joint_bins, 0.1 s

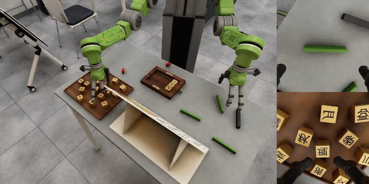R joints 17 5 57 41 134 128 -69, 547 -337 65, 0 0 -100, -99 -11 0, 126, tips 18 -103 128, 18 104 128, -18 24 147, -18 -24 146. L joints 11 -15 64 65 118 151 -59, 476 271 95, 0 0 -100, 97 24 0, 126, tips 18 99 131, 18 -104 128, -18 -67 147, -18 67 147. Torso joints 757. Base. Camera 1099 54 782, -60 -22 -77, -26 96 -6

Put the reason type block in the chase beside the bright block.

128 129 124 129 130 124 130 255 128 128 128 128 128 128 128 128 128 128 128 128 128 128 128 128 128 128 128 255 128 128 128 128 128 128 128 128 128 128 128 128 128 128 128 128
